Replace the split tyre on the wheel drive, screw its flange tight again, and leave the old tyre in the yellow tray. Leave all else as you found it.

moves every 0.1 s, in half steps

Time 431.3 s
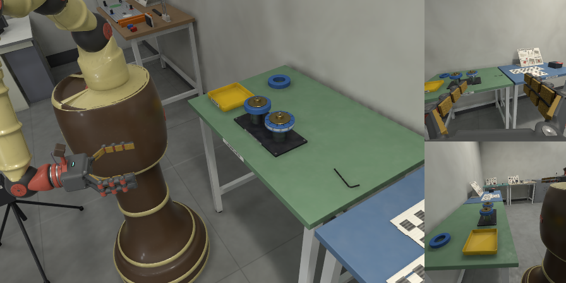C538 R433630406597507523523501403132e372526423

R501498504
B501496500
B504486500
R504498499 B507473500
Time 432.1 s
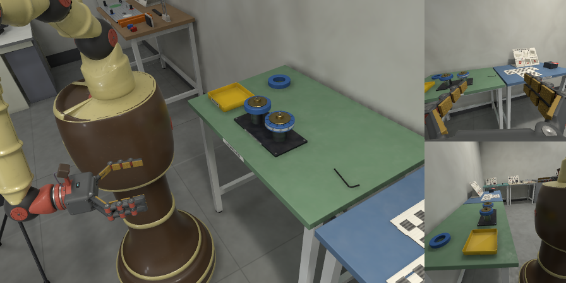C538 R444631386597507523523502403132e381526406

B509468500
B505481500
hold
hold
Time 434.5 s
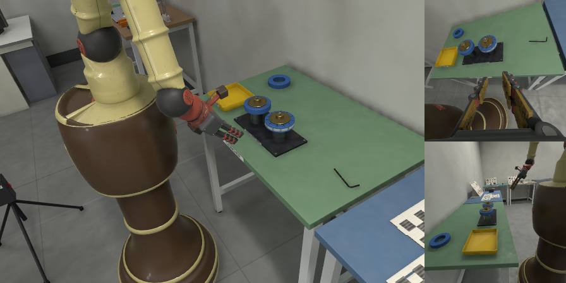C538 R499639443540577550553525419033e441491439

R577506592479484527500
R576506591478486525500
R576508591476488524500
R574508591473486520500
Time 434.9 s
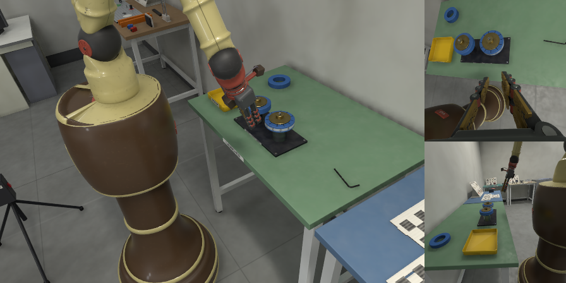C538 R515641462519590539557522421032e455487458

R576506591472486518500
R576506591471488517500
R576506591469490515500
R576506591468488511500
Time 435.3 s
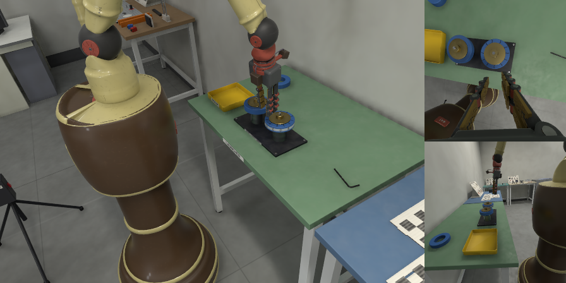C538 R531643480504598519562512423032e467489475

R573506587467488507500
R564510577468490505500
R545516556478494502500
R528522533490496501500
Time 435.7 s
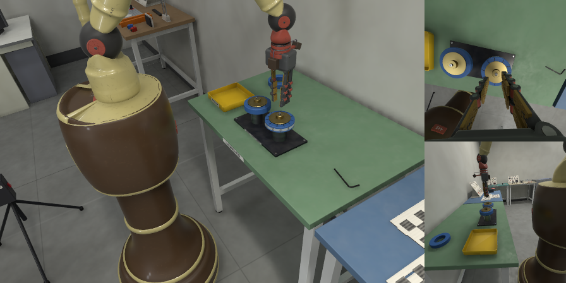C538 R543646494500600501567501426032e477494491

R512524511
R502524499
R497514497
hold
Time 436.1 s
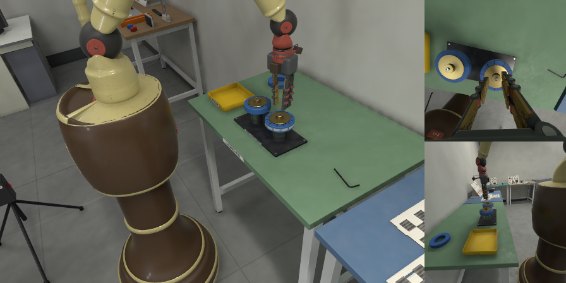C538 R545651496500600500568500427032e480498493

hold
hold
hold
hold
R497496497
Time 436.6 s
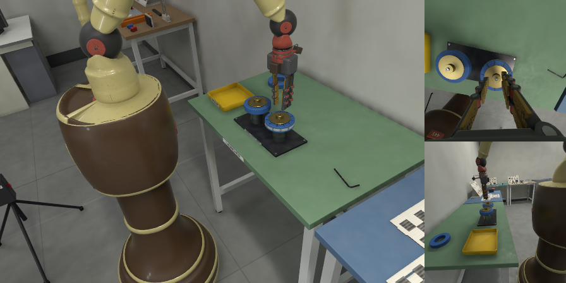C538 R545651496500600500568500426032e480498493

hold
hold
R496496499
hold
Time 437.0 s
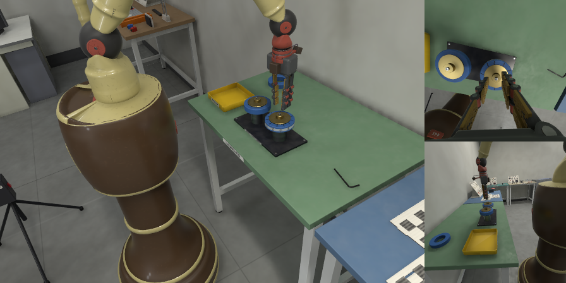C538 R544651495500600500568500426032e480498493

R495500497500500500484
R482514482
R470530467
R473534470
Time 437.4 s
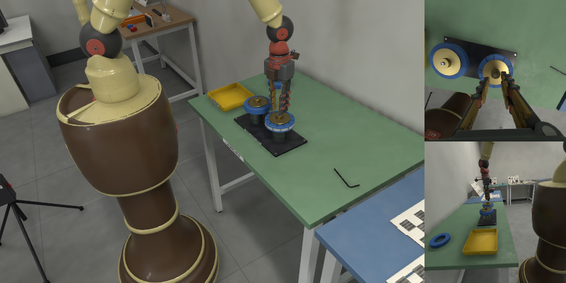C538 R541655491499600500568500426026e481498491

R488526487
R498514499
R497508503
R490500503
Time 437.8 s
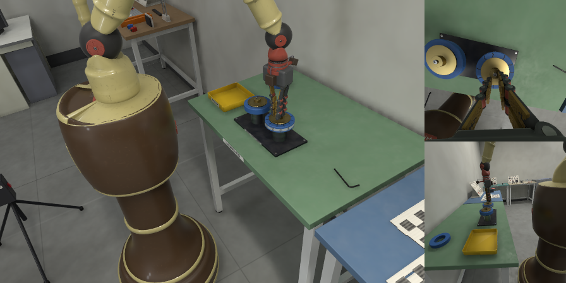C538 R540659491500600500568500426016e483501490

R484498502
R499496513
R520498527
R534498540500500500500
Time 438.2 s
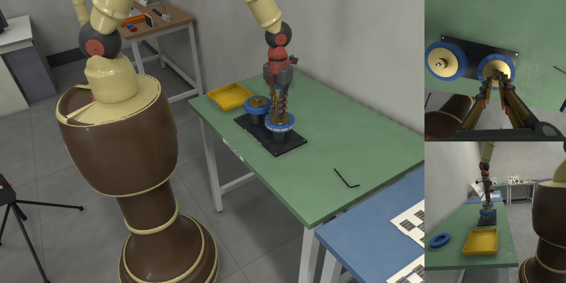C538 R542658493500600499567500426017e483501492

R538500539
R522500510
R501500481
R478496459
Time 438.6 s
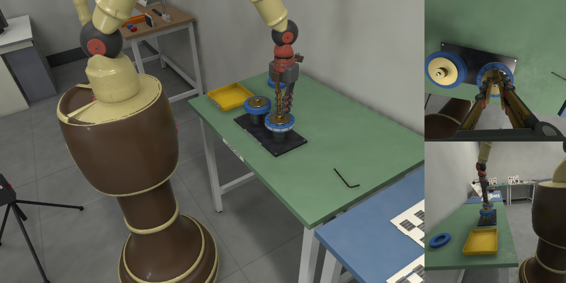C538 R546659495500600500568500426016e485503493

R460496455
R457496473
R468496497
R497496520
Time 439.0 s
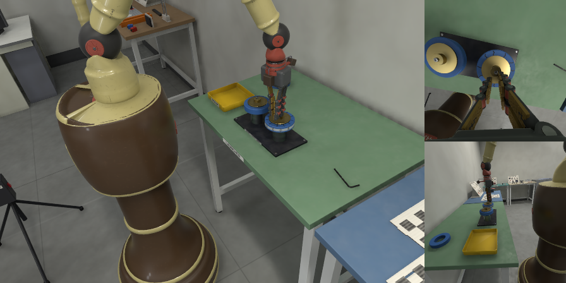C538 R539658491500600500568500426017e482500490

R524498533
R537500541
R536500538
R524500510
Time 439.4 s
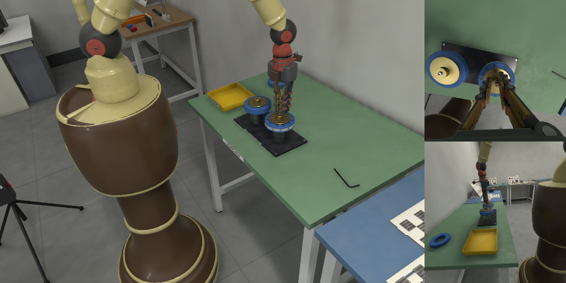C538 R546659497500600499568499426016e484503494

R501500481
R478496459
R460496455
R457496473
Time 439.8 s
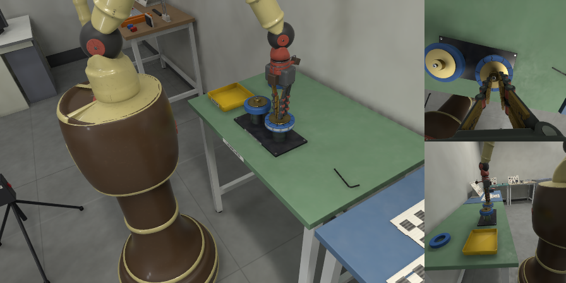C538 R541659490500600500568500426016e483502490

R468496497
R495498520
R524498533
R537500541
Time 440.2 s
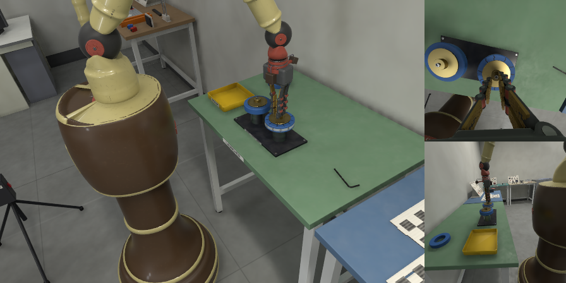C538 R541658492500600500567500426017e483501492

R536500538
R522498510
R503496480
R478496459
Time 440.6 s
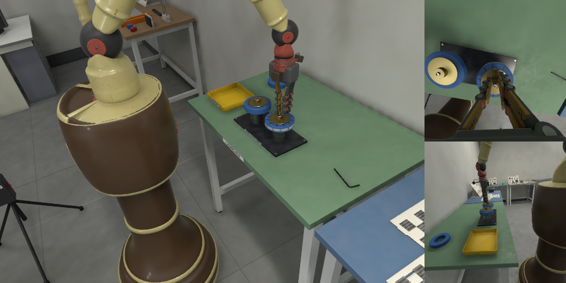C538 R546659494500600499568500426016e485503493

R461496457
R457498473
R468496497
R495498520
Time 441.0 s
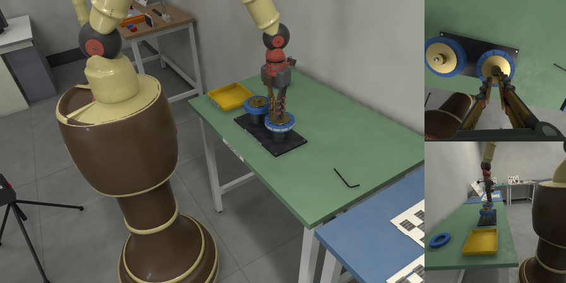C538 R539659490500600500568500426017e482500490

R524498533
R537498541
R536498538
R522496510
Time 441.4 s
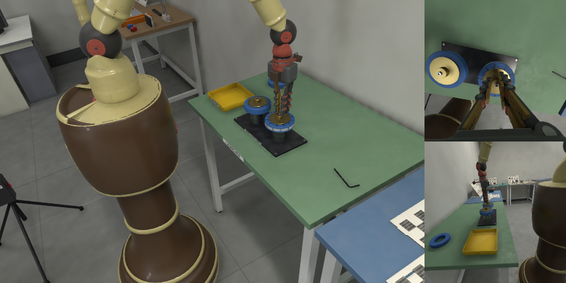C538 R546659497500600499567500426016e484503494

R503496480
R478496459
R461496457
R457498473
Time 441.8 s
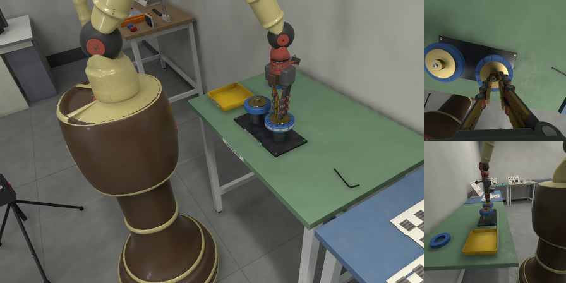C538 R542659491500600500568500426016e483502490

R468496497
R495496518
R524496533
R537498541
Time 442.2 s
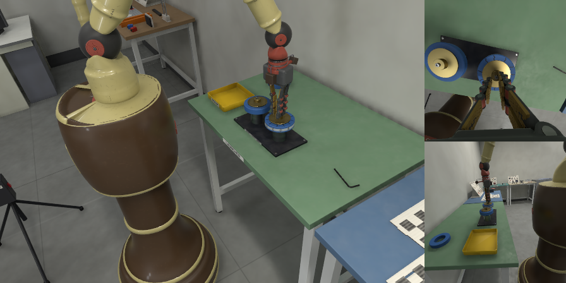C538 R542659493500600500567500426017e483501492

R536498538
R521498508
R501498481
R478496459
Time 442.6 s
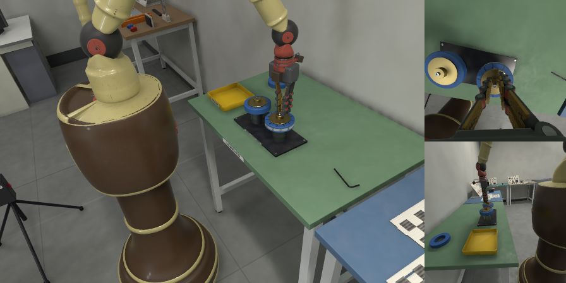C538 R546659495500600499568500426016e485503493

R463496457
R466496474
R481496493
R493498504
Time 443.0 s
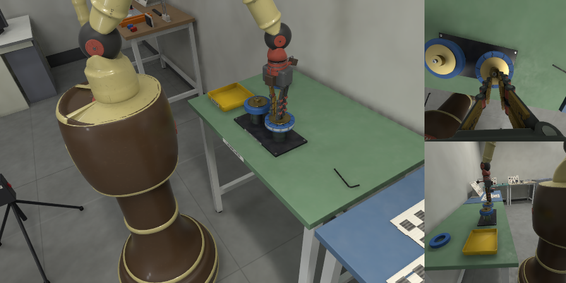C538 R540659490500600500568500426016e482501490

hold
hold
hold
hold
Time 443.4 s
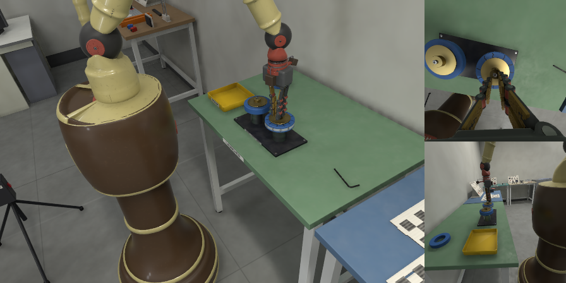C538 R540659491500600500568500426016e482501490

hold
R490496501
R486496502
R500496515
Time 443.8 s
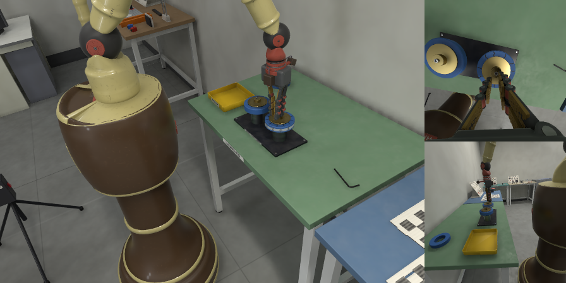C538 R539659491500600500568500426017e482500490

R520498527
R536498538
R538498537502500499500
R522498510
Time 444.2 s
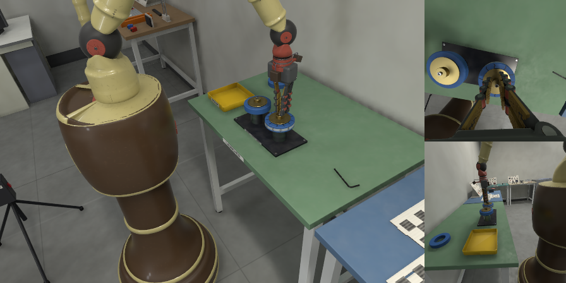C538 R546659497500600500567500426016e484503493

R500496479
R478496459
R463496457
R457496475
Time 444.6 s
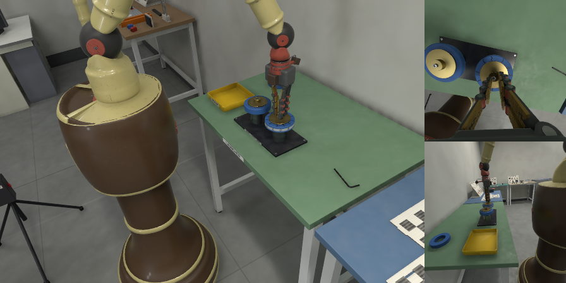C538 R541659490500600501567500426016e483502490

R468498497
R495498520
R521498531
R536498540
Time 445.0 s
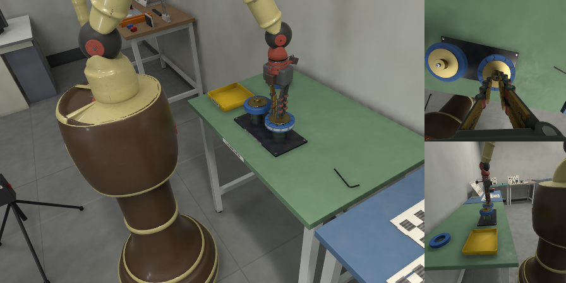C538 R542659493500600501567500426016e482501491

R536498538
R522498510
R500496479
R477496457
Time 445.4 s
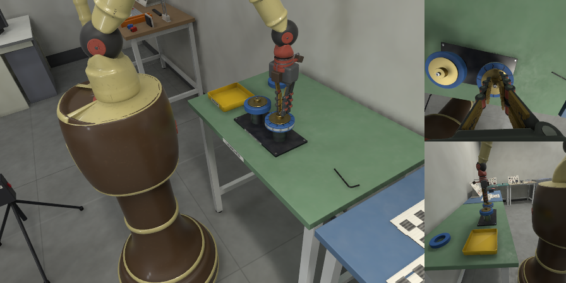C538 R545659494500600500567500426016e484503493

R462496455
R460496476
R470498498
R496498522
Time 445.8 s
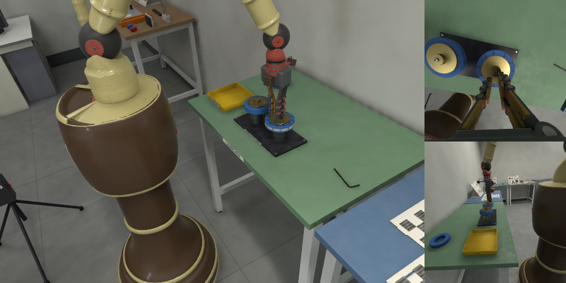C538 R539659490500600501567500426016e481501490

R522498533
R536498538
R533498534
R521496507
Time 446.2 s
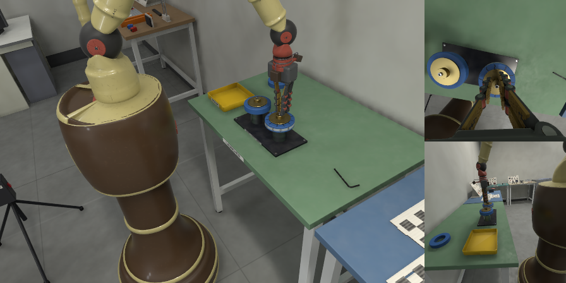C538 R546659497500600500567500426016e484503493

R500496477
R478496459
R463496459
R460496476
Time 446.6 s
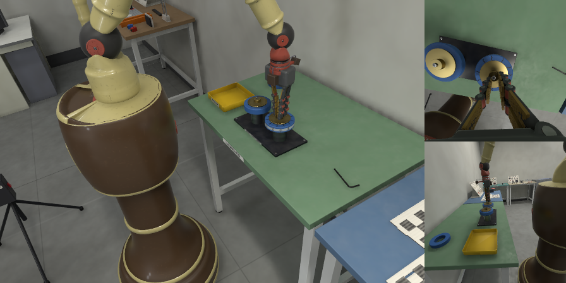C538 R541659490500600501567500426016e483502490

R470498498
R495498520
R522498533
R536498538
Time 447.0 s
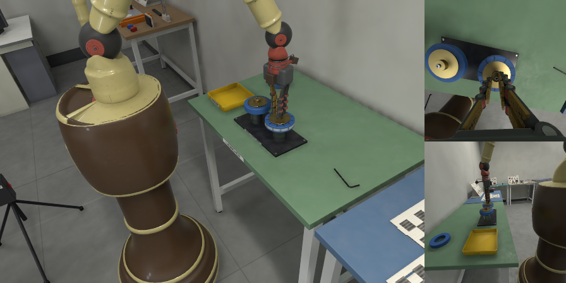C538 R541659493501600500567500426016e482502491

R535498534
R521496507
R500496477
R478496459
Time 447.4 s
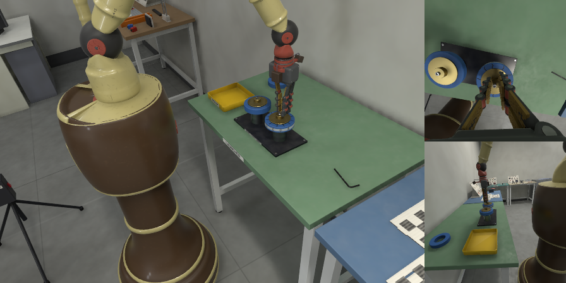C538 R545659494500600500567500426016e484503492

R461496457
R460496476
R470496498
R496498522
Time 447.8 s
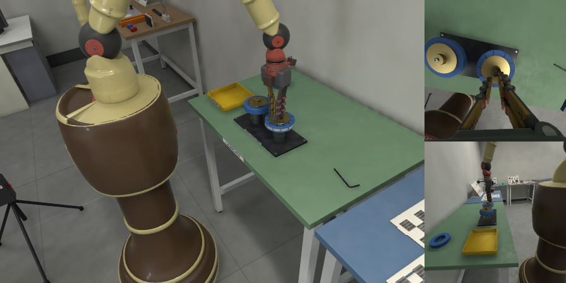C538 R539659490500600501567500426016e481501490

R522498533
R536498538
R535498534
R521496507
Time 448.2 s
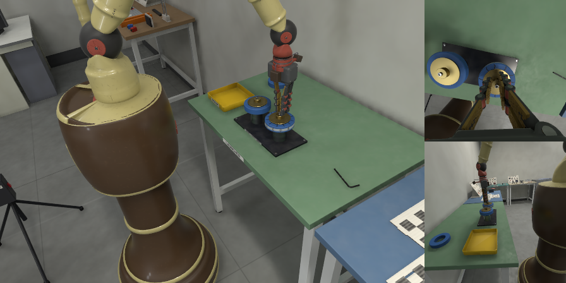C538 R546659497500600500567500426016e484503493

R500496477
R475496457
R463496459
R462496478
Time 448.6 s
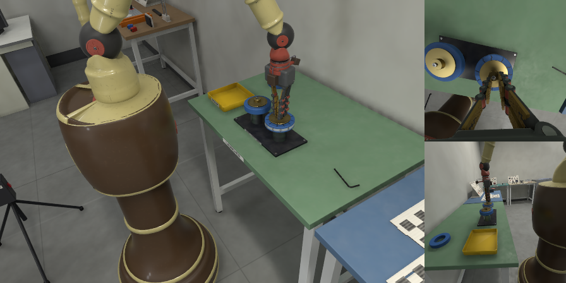C538 R541659490500600501567500426016e482502490

R471496500
R495498520
R521498531
R536498538
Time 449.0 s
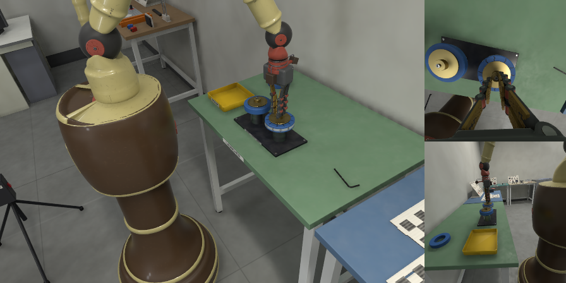C538 R542659494500600500567500426016e482502491

R535498534
R519496507
R500496477
R478496459
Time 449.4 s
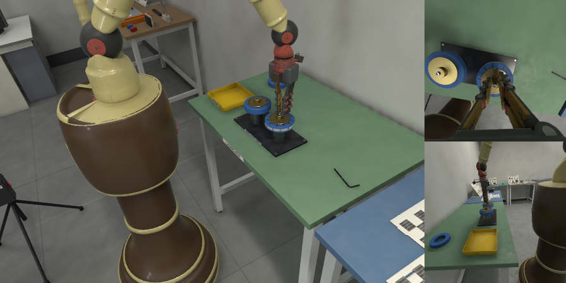C538 R545659494500600500567500426016e484503492

R463496457
R460496476
R470498498
R496498522
